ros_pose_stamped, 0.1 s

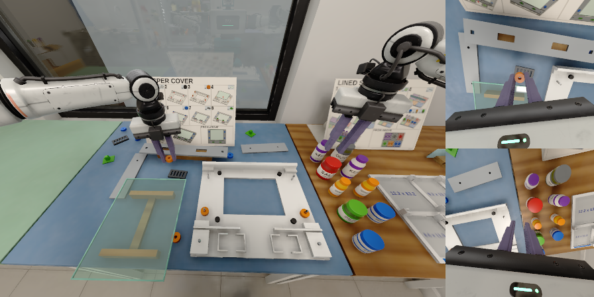R 480 -331 182, 0 0 -100, -33 -94 0, 24. L 505 205 93, 0 1 -100, 25 -97 -1, 24. Base. Camera 151 2 497, 71 2 -71, 2 -100 0
right_pose: {position: {x: 0.4796, y: -0.3307, z: 0.1823}, orientation: {x: 0.986, y: -0.169, z: -0.001, w: 0.002}}
right_gripper: {position: 0.0239}
left_pose: {position: {x: 0.5046, y: 0.2047, z: 0.0928}, orientation: {x: -0.992, y: -0.126, z: -0.002, w: 0.006}}
left_gripper: {position: 0.0243}
base: {forward: 0.0000, left: 0.0000, turn_left: 0.000}

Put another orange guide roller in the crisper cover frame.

right_pose: {position: {x: 0.4793, y: -0.3308, z: 0.1825}, orientation: {x: 0.986, y: -0.169, z: -0.001, w: 0.002}}
left_pose: {position: {x: 0.4938, y: 0.1516, z: 0.0928}, orientation: {x: -1.000, y: -0.018, z: -0.002, w: 0.001}}
left_gripper: {position: 0.0006}
base: {forward: -0.0001, left: 0.0000, turn_left: 0.000}
